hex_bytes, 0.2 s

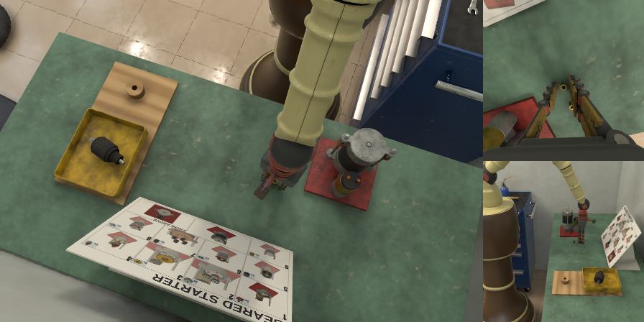R 101 877 200, 0 100 0, -81 0 58, 26. Base. Camera 1741, 1 96 28, 100 -1 0

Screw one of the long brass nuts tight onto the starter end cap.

800800800800800800FFE800800800
